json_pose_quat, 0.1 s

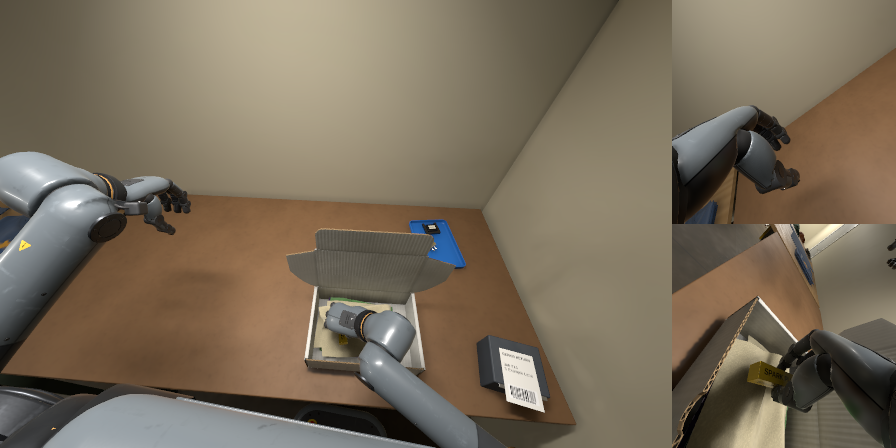R 359 31 75, 35 -1 -94, 17 98 5, 8, tips 17 29 123, 25 63 124, 6 44 67, -13 41 59. L 426 407 360, 8 1 -100, -99 -11 -8, 40, tips 17 -19 124, 26 -75 125, 6 -75 125, -15 -75 121. Base. Head 9 49. Camera 127 12 745, 65 10 -75, 15 -99 0
{"right": {"position": [0.359, 0.031, 0.075], "rotation": [0.180, 0.086, 0.980, 0.010], "gripper": 0.008, "thumb": [0.017, 0.029, 0.123], "index": [0.025, 0.063, 0.124], "middle": [0.006, 0.044, 0.067], "ring": [-0.013, 0.041, 0.059]}, "left": {"position": [0.426, 0.407, 0.360], "rotation": [0.031, -0.746, 0.665, -0.026], "gripper": 0.040, "thumb": [0.017, -0.019, 0.124], "index": [0.026, -0.075, 0.125], "middle": [0.006, -0.075, 0.125], "ring": [-0.015, -0.075, 0.121]}, "base": [0.000, 0.000, 0.000], "head": [0.151, 0.852]}

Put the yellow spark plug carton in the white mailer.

{"right": {"position": [0.359, 0.031, 0.070], "gripper": 0.000, "thumb": [0.018, 0.033, 0.122], "index": [0.024, 0.059, 0.123], "middle": [0.006, 0.044, 0.066], "ring": [-0.014, 0.041, 0.060]}, "left": {"rotation": [0.030, -0.745, 0.666, -0.026], "index": [0.026, -0.074, 0.125]}, "base": [0.000, 0.000, -0.001]}
